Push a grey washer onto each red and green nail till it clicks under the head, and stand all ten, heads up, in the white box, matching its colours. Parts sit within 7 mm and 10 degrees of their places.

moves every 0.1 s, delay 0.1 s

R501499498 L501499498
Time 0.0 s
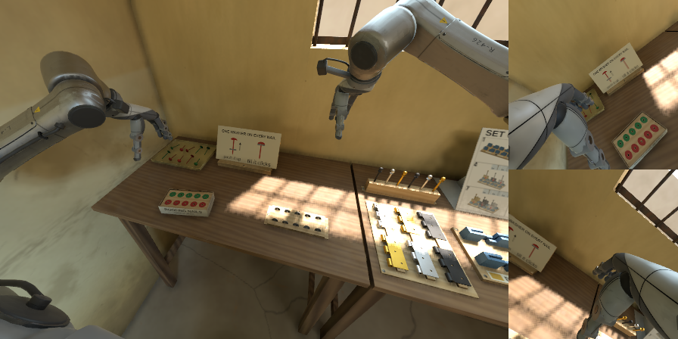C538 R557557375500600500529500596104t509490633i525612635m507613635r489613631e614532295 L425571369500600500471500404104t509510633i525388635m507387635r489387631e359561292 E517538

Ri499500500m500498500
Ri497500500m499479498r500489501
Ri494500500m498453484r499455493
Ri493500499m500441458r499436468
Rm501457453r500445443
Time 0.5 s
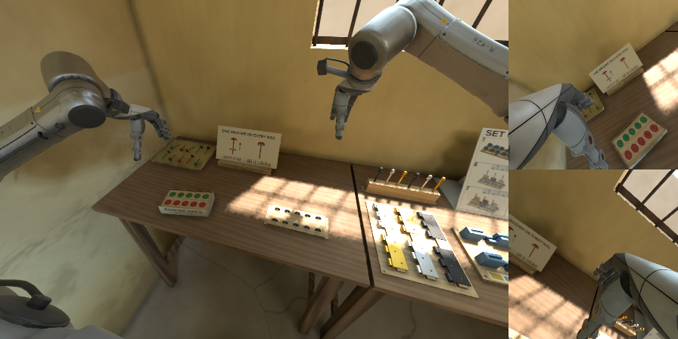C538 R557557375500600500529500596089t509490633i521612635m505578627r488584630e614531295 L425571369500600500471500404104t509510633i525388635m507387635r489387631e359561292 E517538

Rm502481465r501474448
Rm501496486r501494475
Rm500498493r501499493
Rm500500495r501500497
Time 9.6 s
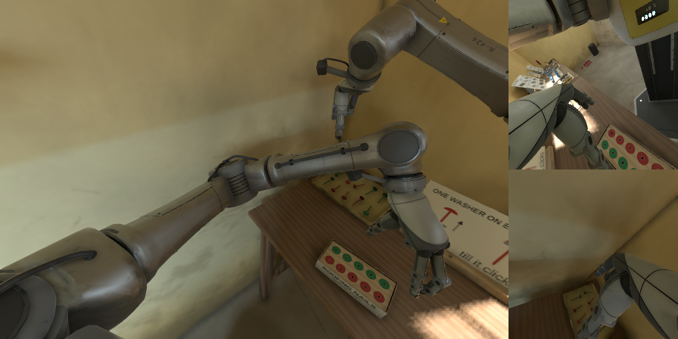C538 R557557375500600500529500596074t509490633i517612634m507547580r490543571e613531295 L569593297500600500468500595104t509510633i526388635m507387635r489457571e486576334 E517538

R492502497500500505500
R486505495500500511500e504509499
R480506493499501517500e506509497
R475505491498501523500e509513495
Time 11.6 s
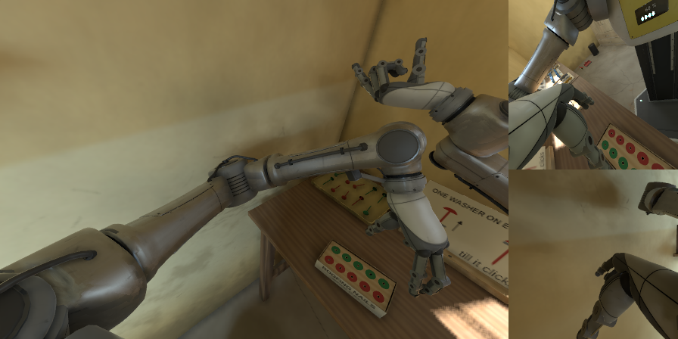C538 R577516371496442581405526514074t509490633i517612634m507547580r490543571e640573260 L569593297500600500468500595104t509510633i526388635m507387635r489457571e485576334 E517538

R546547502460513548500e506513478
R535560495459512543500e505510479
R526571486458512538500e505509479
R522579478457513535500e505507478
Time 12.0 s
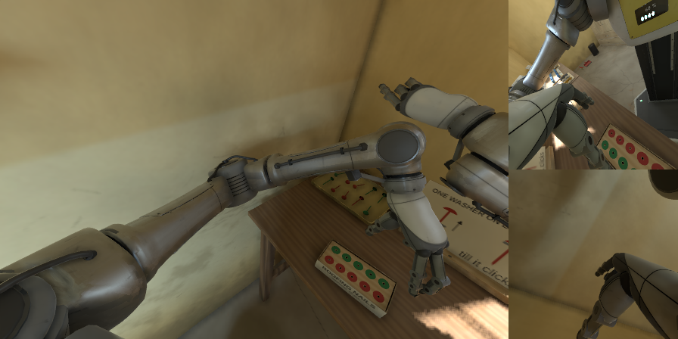C538 R597540372531507595409474532074t509490633i517612634m507547580r490543571e644578250 L569593297500600500468500595104t509510633i526388635m507387635r489457571e485576335 E517538

R522583470456515534500e506505476
R525581463458518533500e506503475
R527575458460521532500e506502474
R527567456463523529500e505501476
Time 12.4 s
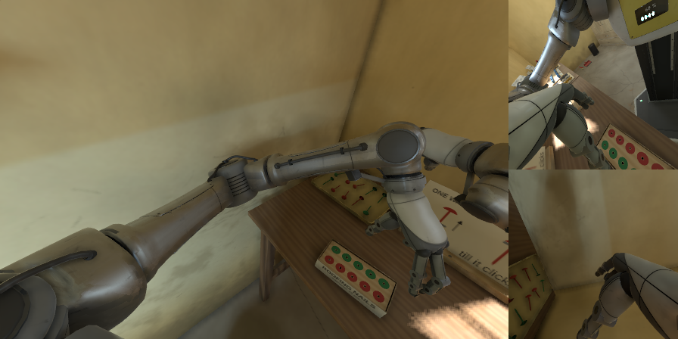C538 R608577358529573562437466570074t509490633i517612634m507547580r490543571e646580239 L569593297500600500468500595104t509510633i526388635m507387635r489457571e485576335 E517538

R523556456467523525500e504499478
R517545459472521521500e503499481
R512533464477518517500e502499485
R508524470482514512500e502498489
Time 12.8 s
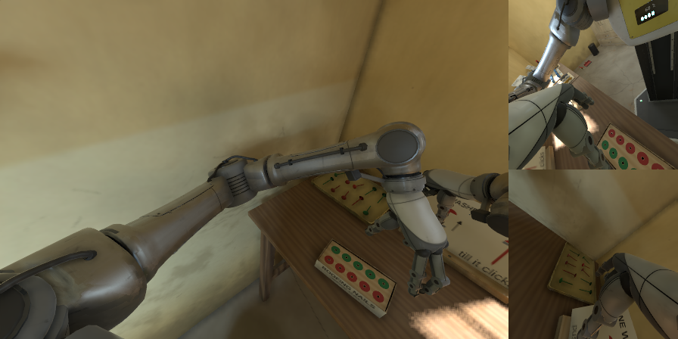C538 R616602338509598516473487595074t509490633i517612634m507547580r490543571e648581228 L568593297500600500468500595104t509510633i526388635m507387635r489457571e485576335 E517538

R505514479487509507500e501499495
R503507488493505504500e500500498
hold
R499499499499501500500
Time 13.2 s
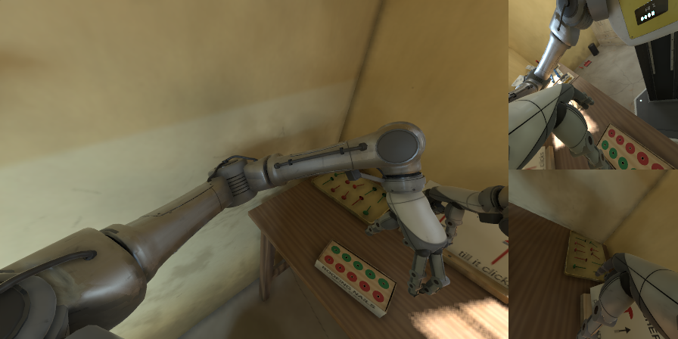C538 R618608330499600500485500599074t509490633i517612634m507547580r490543571e649581224 L568593297500600500468500595104t509510633i526388635m507387635r489457571e485576335 E517538

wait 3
R499499499
hold
hold
E491501
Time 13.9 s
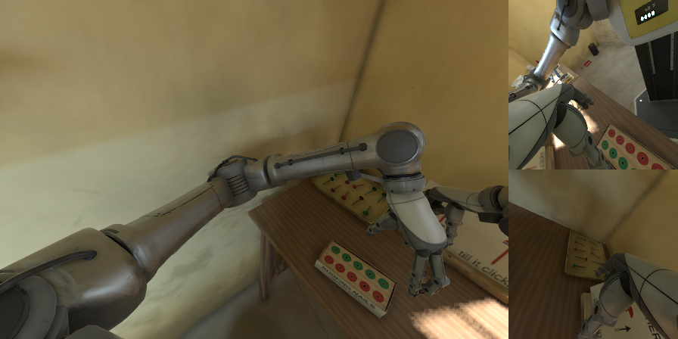C538 R618608330500600499486501599074t509490633i517612634m507547580r490543571e649581224 L568593297500600500468500595104t509510633i526388635m507387635r489457571e485576335 E517538

E467503
E433506
E399509
E375511
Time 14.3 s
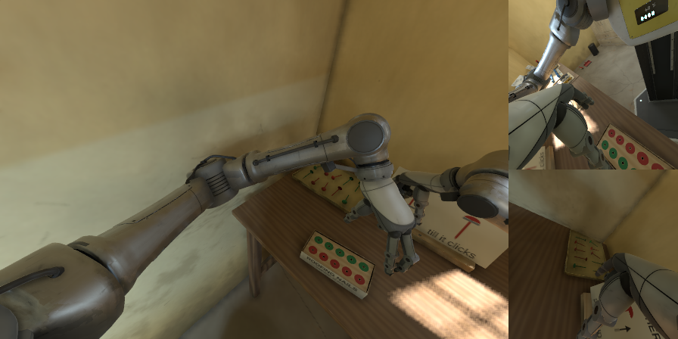C539 R600608348500600499470501595074t509490633i517612634m507547580r490543571e647580248 L556593307500600500453500588104t509510633i526388635m507387635r489457571e468576331 E507539

E366512
E373511
E395509
E430506
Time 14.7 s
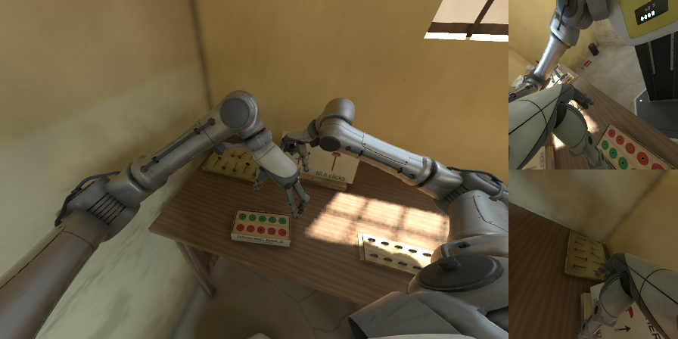C542 R532607381500600499429501570074t509490633i517612634m507547580r490543571e620579315 L512592325500600500418500557104t509510633i526388635m507387635r489457571e423575305 E480542

hold
hold
hold
hold
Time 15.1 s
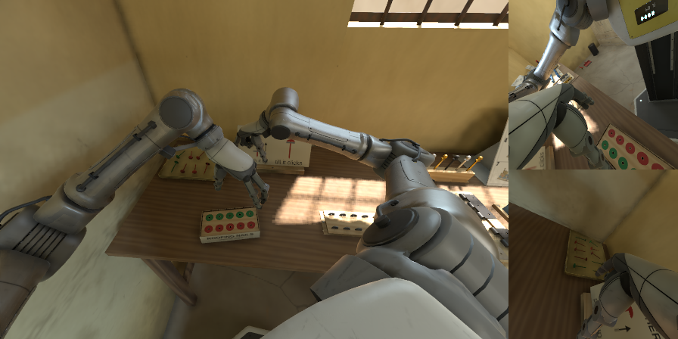C543 R494606385500600499414501551074t509490633i517612634m507547580r490543571e595579342 L488592326500600500406500535104t509510633i526388635m507387635r489457571e406575285 E466543

hold
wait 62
R495499499500499500500t500503501i499495502 L495478500500503500500t500497501i500502501m500501500e492470505
R490499500500498500500t501506501i499490502 L489457503500506500500t501494501i500505501m500505500e486441508
R482498502500497500500t502509500i500487501 L480453507500511500500t501491501i500509501m500508500e487432506
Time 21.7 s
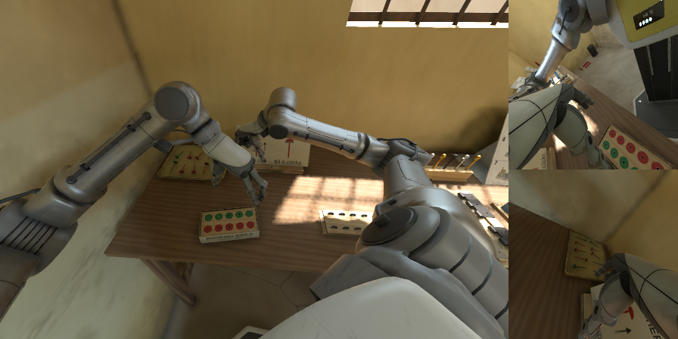C543 R493606385500600499413501550071t509491633i516610635m507547580r490543571e594579343 L487586326500600500407500538104t509509633i526388635m507388635r489457571e405570285 E466543

R477498504500497500500t502511500i500488500 L475463509500514500500t502489500i500509500m500510500e496452504
R473499505500497500500t502510499i500491498 L479478508500512500500t502491499m500511500e502475503
R472499504501496500500t502510498i500491495 L486492505500508500500t501491500m500511500
R473498504501496500500t502510495i500490492 L493499501500504500500t501491500i500502498m500511500
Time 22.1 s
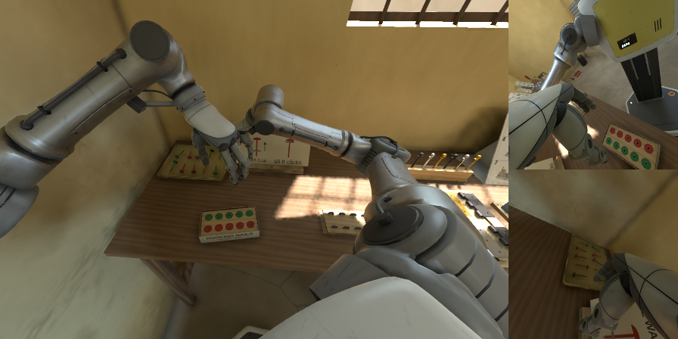C543 R483606387501600499411501546050t511504634i516594635m507547580r490543571e586581347 L478573330500600500415500553080t511496634i526400636m506400635r489457571e402549287 E466543

R473498504500496501500t502510492i500490490 Lt502490500i500506499m500511500
R472498504500496501500t502510490i500491492 Lt501496500i500509500m500505500
R473499504501496500500t502510493i501491496 Lt501497500i500510500m500505500
R473500504501496500500t502510496i501490499 Lt500497500i500506500
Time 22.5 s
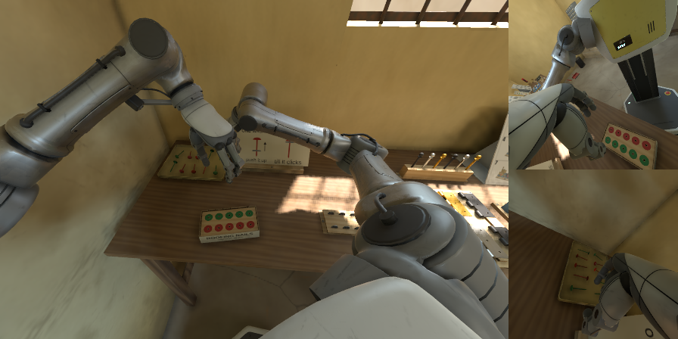C543 R473606389500600499409501541033t514516626i516582625m507547580r490543571e574582352 L477573330500600500416501555063t512487634i526406635m506411635r489457571e402549287 E466543

R472501504500496501500i501489500 Li500505500
R472501505500496501500t501505500i501489500 Li500501500m500502500
R473503504500496500500t501503500i501495500 Lt500494500i500503500m500504500r500500497
R473504504501496500500t501504500i501496500 Lt500499500i500501500m500501500r500499500
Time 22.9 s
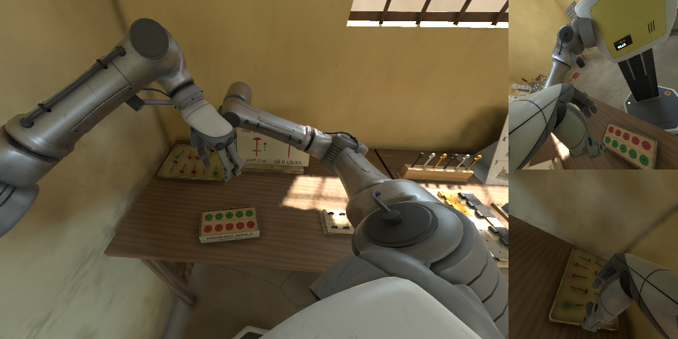C543 R461607392500600498407501535017t516525622i518570624m507547580r490543571e563583355 L477573330500600500416500555055t513485634i526413635m506414635r489457571e402549287 E466543

R472506504501496501500t501506500i500498500 Lt500501500m500499500r500500501
R472507505501496501500t501504500 Lr500500502
R473509504500496500500t501504500
R473510504500496500500t501504500 L499499499
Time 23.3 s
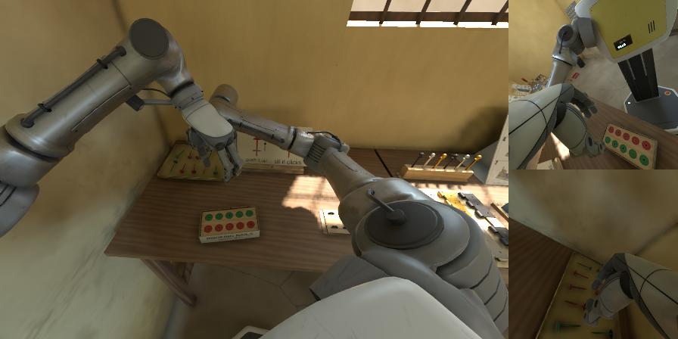C543 R448610395500600499404501529010t516531622i518567624m507547580r490543571e551583356 L477573330500600500416500555054t513484634i526414635m506414635r489457572e402549287 E466543

R473512504501496501500t500501500i500498499
R472513504501497501500t500504499i501494498m500500497r500501497
R473515504501497500500t500502500i500499500m500500501r499500500
R473515505501496500500i500499500m500500501
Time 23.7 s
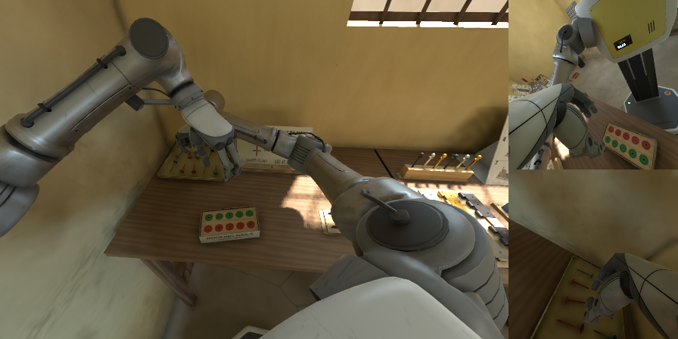C543 R436616397500600498403501524005t517534622i519564623m507547578r489544570e540584356 L477573330500600500416500555055t513485634i526414635m506414635r489457572e402549287 E466543

R473516505500496501500i500502501r500500502
R472515504500496501500
R473514504501496500500
R473510504501496500500
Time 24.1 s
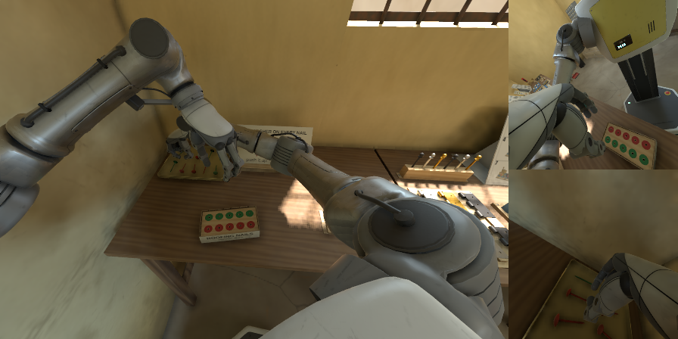C543 R425623400500600498402501517004t517535622i519565624m507547580r489544571e527584355 L477573330500600500416500555055t513485634i526414635m506414635r489457572e403549287 E466543

R475508503501497501500
R481505502501498501500
R488502501501498500500
R494500500
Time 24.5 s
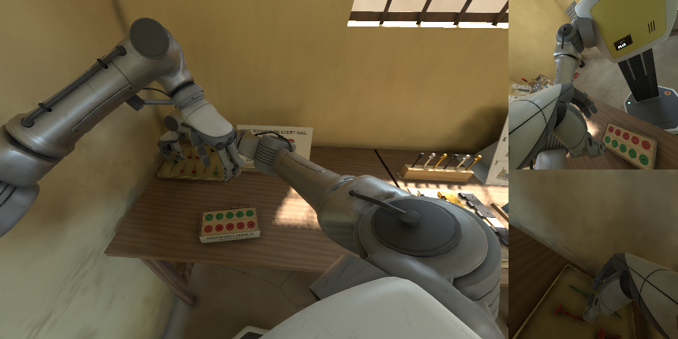C543 R415627402500600498401501513004t517535622i519565624m507547580r489544571e514581353 L478573330500600500416500555055t513485634i526414635m506414635r489457572e403548287 E466543

hold
hold
L500499498
hold
hold
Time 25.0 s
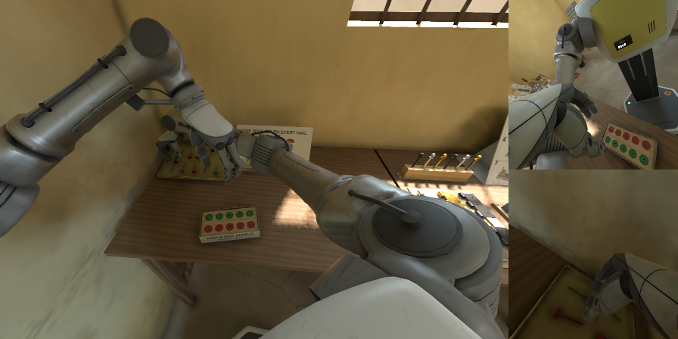C543 R414627402500600498401500512004t517535622i519565624m507547580r489544571e512581352 L478573330500600500416500555055t513485634i526414635m506414635r489457572e403548287 E466543

R500498497
R499497497
hold
R500498498
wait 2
R501502499
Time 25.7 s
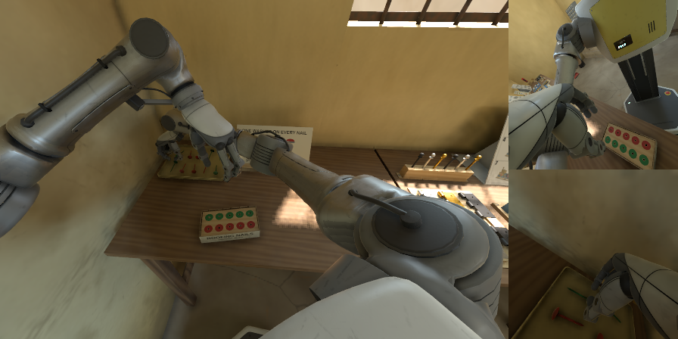C543 R414626402500600498401500512004t517535622i519565624m507547580r489544571e512581352 L478573330500600500416500555055t513485634i526414635m506414635r489457572e403549287 E466543

R501507499500500501500
R501511499
R501513499
R500510499
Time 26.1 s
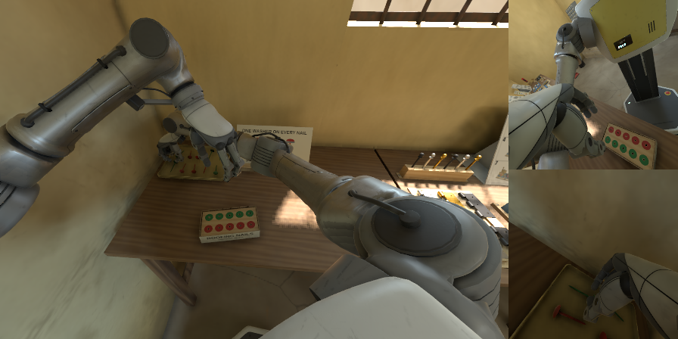C543 R414630402499600498401500512004t517535622i519565624m507547580r489544571e512582352 L478573330500600500416500555055t513485634i526414635m506414635r489457572e403549287 E466543

R500506498
hold
hold
hold
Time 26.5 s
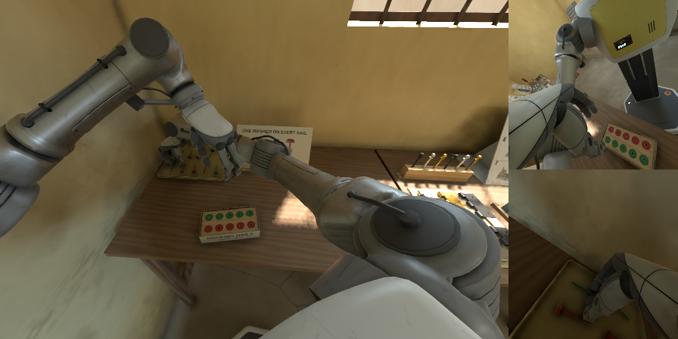C543 R414633402499600498401500512004t517535622i519565624m507547580r489544571e511583351 L478573330500600500416500555055t513485634i526414635m506414635r489457572e403548287 E466543

hold
Rt500501500i500498500
Rt501504500i500495500
hold
Rt500504500i500495500
Rt501504500i501495500
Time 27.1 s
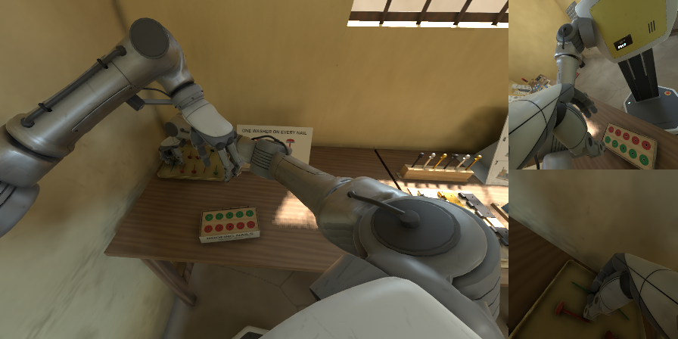C543 R414633402499600498401500512000t518539622i519562624m507547580r489544571e512583351 L478573330500600500416500555055t513485634i526414635m506414635r489457572e403549287 E466543

Rt501504501i501495500
Rt501504501i501495500
Rt499500500i500499500
Rt500502498i500497498m500500499r500500499
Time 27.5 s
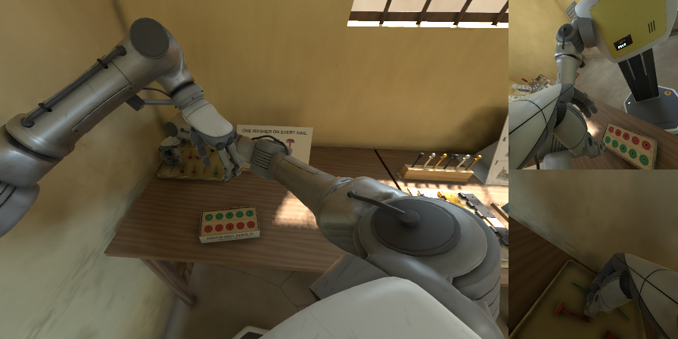C543 R414633402499600498401499512000t518542623i520557625m507547580r489544571e511583351 L478573330500600500416500555055t513485634i526414635m506414635r489457572e403549287 E466543

Rt500504497i500495496m500500496r500500497
Ri501495497
Rt500505499m500500496r500500497
R500498498t500504499m500500497r500500497
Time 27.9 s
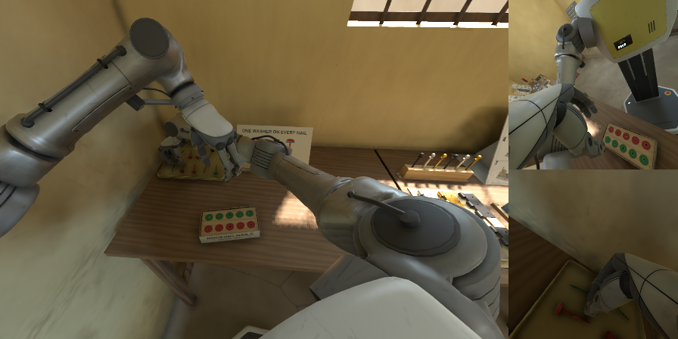C543 R414633402499600498401499512000t518543621i520555622m507547577r489544569e511583351 L478573330500600500416500555055t513485634i526414635m506414635r489457572e403549287 E466543

R500496498t500504499m500500497r500500497
R500494498t500504499i500497499m500500497r500500497
R500489499t500504499m500500497r500501497
R500485499
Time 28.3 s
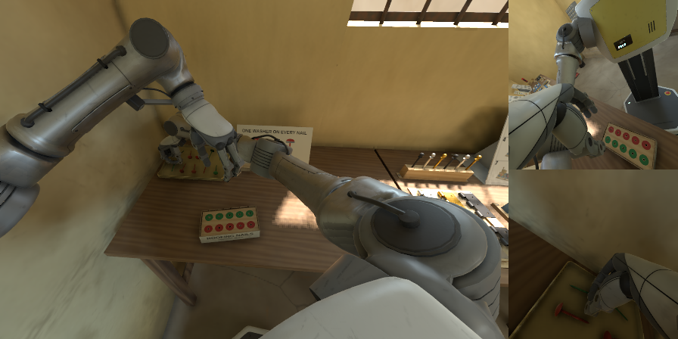C543 R414631402499600498401500512000t518543622i520555623m507547573r489544565e512583351 L478573330500600500416500555055t513485634i526414635m506414635r489457572e403549287 E466543

R500485498t500504498m500501497r500501498
R500488498
R500492498t500504498r500501498
hold
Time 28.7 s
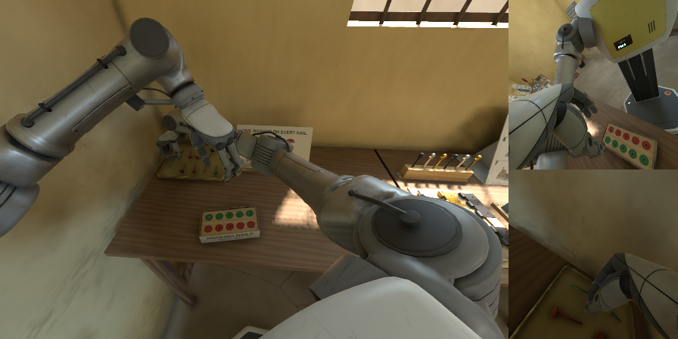C543 R414626402499600498401499512000t518543622i520555623m507548570r489545563e512581352 L478573330500600500416500555055t513485634i526414635m506414635r489457572e403549287 E466543

hold
hold
R510498495
R522498491
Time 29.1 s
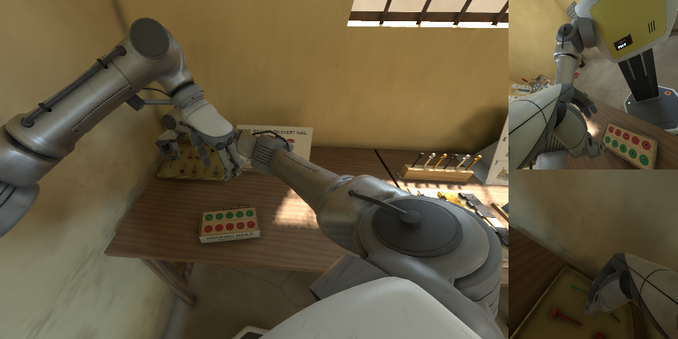C543 R415626402499600498401500512000t518543622i520555623m507548570r489546562e512581352 L478573330500600500416500555055t513485634i526414635m506414635r489457572e403549287 E466543

R539497487499500500500
R551497483498500500500e556513505
R559496481497500500500
R561496480
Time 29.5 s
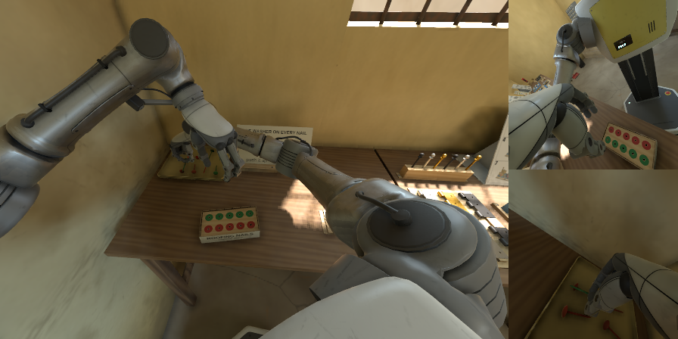C543 R432625396499600498401499513000t518543622i520555623m507548569r489546562e530587354 L478573330500600500416500555055t513485634i526414635m506414635r489457572e403549287 E466543

R561497479497500500500
R560497479
R560497480
R561497480497499499500
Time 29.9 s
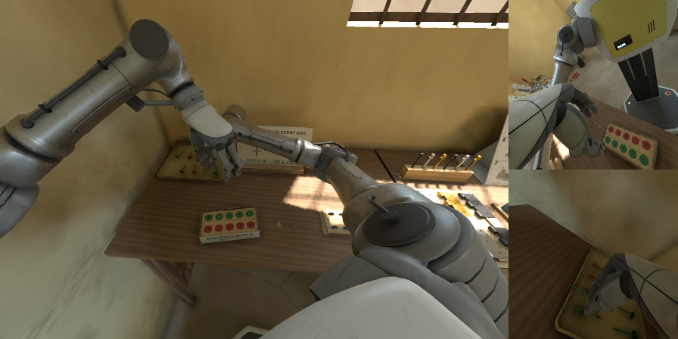C543 R458624388498600496401499513000t518543622i520555623m507548569r489546562e558590352 L477573330500600500416500555055t513485634i526414635m506414635r489457572e402549287 E466543

R561498480
R561498480497500500500t500505498i500498500
R560498480497500500500
R560499480
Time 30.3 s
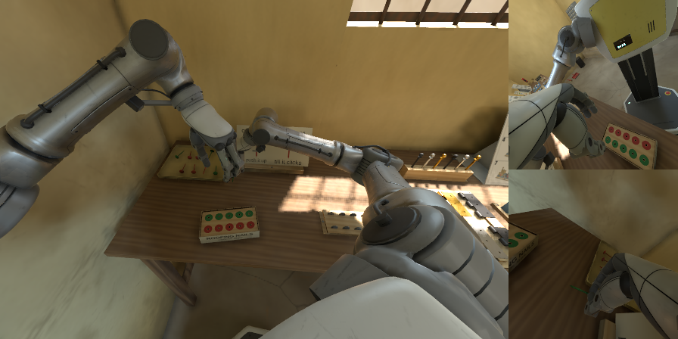C543 R483624380498600493401499513000t518543622i520555623m507548569r489546562e584587345 L477573330500600500416501555055t513485634i526414635m506414635r489457572e402549287 E466543

R560499480497499500500
R561499480
R561499480497500499500
R561500480
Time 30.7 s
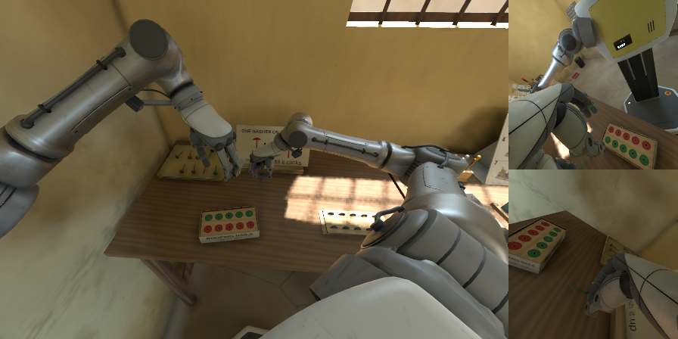C543 R505624373497600491401499512000t518543622i520555624m507548569r489546562e608577333 L477573330500600500416501555055t513485634i526414635m506414635r489457572e402549287 E466543

R561500480498500500500
R561501480498500500500e534470461
R561502480497500500500e530482458
R561502481e526493456
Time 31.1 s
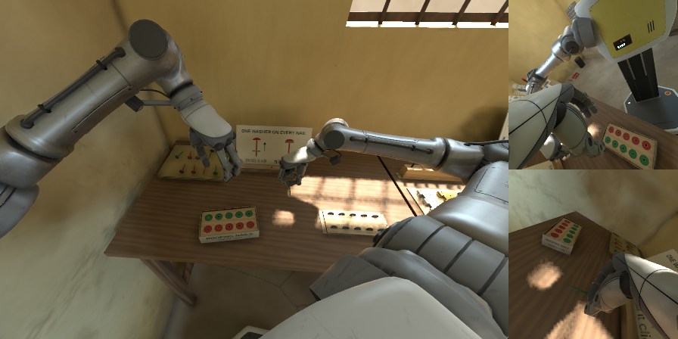C543 R534624364497599488401499512000t518543622i520555624m507548569r489546562e626562316 L477573330500600500416501555055t513485634i526414635m506414635r489457572e402549287 E466543

R560502481498499499500t500506497
R557503481498499499500
R545505485498500499500
R531508490
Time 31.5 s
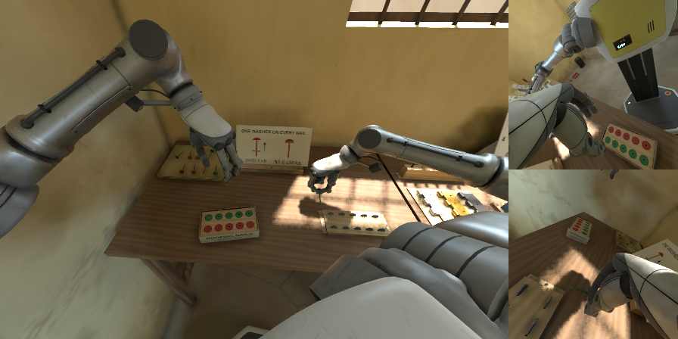C543 R555625357497599486401499512000t518543622i520555624m507548569r489546562e636562296 L477573331500600500416501555055t513485634i526414635m506414635r489457572e401549287 E466543

R515509495
R505508498
R501504499
hold
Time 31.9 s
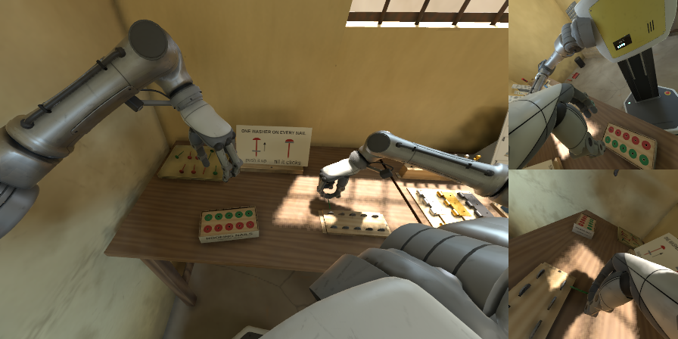C543 R563629354497599485401499512000t518543622i520555624m507548569r489546562e637565290 L477573331500600500416500555055t513485634i526414635m506414635r489457572e401549288 E466543

hold
hold
R500500498
R499502497
R499502495
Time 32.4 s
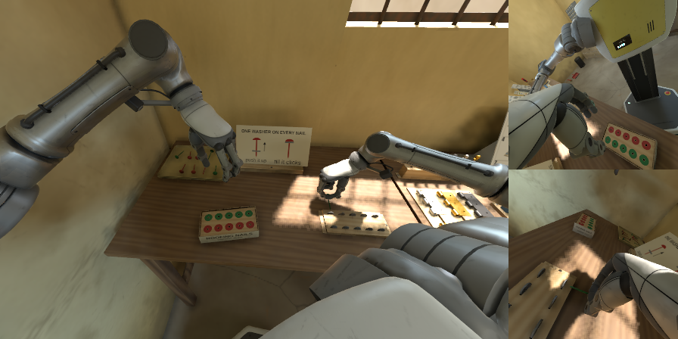C543 R564630354498599485401500512000t518543622i520555624m507548569r489546562e637565290 L477573331500600500416500555055t513485634i526414635m506414635r489457572e401549287 E466543

R499501493
R500499492
R499499491
R499499493
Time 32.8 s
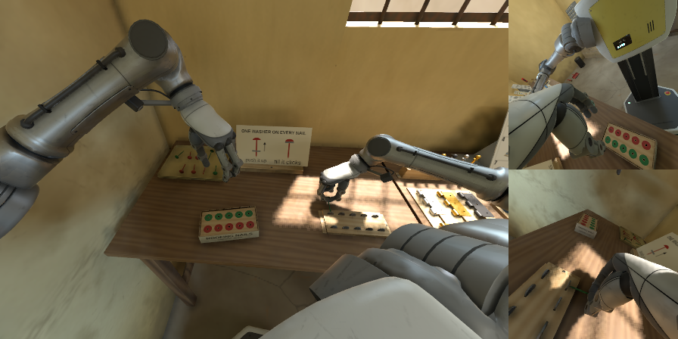C543 R564630352498599485401500512000t518543622i520555624m507548569r489546562e638565289 L477573331500600500416500555055t513485634i526414635m506414635r489457572e401549287 E466543

R499499495
hold
R500499498
hold
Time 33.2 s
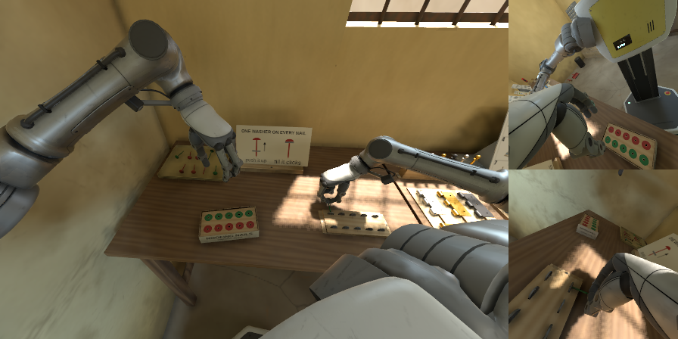C543 R563631350498599485401500512000t518543622i520555624m507548569r489546562e638565287 L477573331500600500416500555055t513485634i526414635m506414635r489457572e401549288 E466543

hold
hold
hold
hold
R500499497499500500500
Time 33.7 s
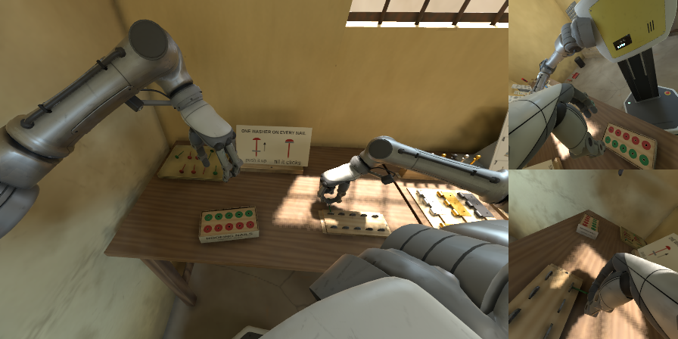C543 R563631350498599485401500512000t518543622i520555624m507548569r489546562e638565287 L477573331500600500416500555055t513485634i526414635m506414635r489457572e401549288 E466543

R500499495
R500500493498500500500
R499500491497501500500
R499500491497501501500
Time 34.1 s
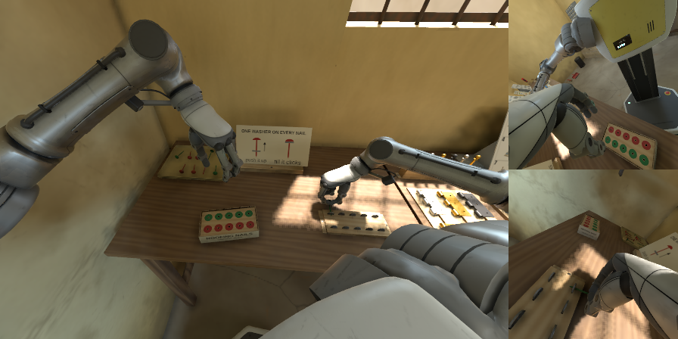C543 R563631348498598483401500512000t518543622i520555624m507548569r489546562e638565287 L477573331500600500416500555055t513485634i526414635m506414635r489457572e401549288 E466543

R499499493497500501500
R500496495t500505497
R500492498499500500500t500504498
R500488499497500500500t500503500i501494497
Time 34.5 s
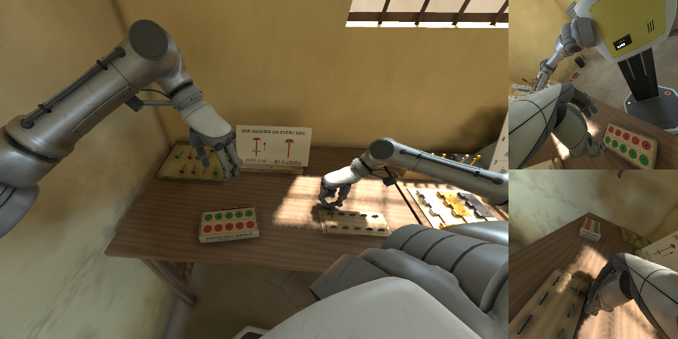C543 R563630346497598479401499513000t519545621i519556625m507548569r489546562e639565286 L477573331500600500416500555055t513485634i526414635m506414635r489457572e401549287 E466543

R500485499495500500500t500503500
R500486500495500500500e498491511
R499489500496500500500t500504499
hold
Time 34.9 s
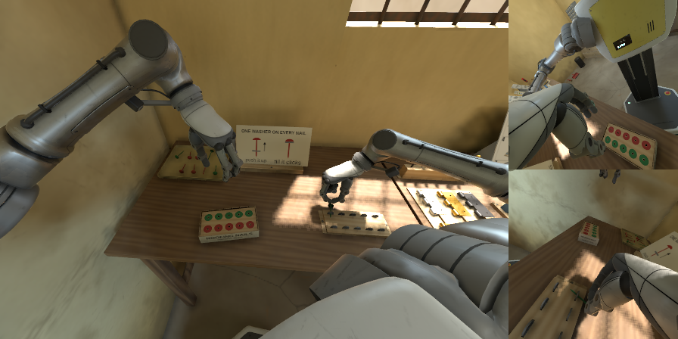C543 R563625346497596474401500513000t519544622i519556624m507548569r489546562e638562288 L477573331500600500416500555055t513485634i526414635m506414635r489457572e401549288 E466543

hold
Rt500502500i501496498m500500501r500500501
Rm500500502r500499502
R498498499t500502499i501497498m500499503r500499503
R491497502501497501500
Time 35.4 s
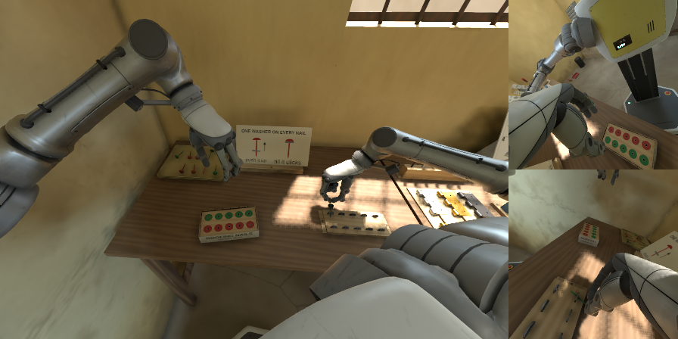C543 R563624346497596472401500513000t519544622i520556625m507548571r489545563e638561289 L477573331500600500416500555055t513485634i526414635m506414635r489457572e401549288 E466543

R480496505501492501500m500500502
R463493510502486501500r500500501
R449491513503481501500
R444491513504480502500t500501500
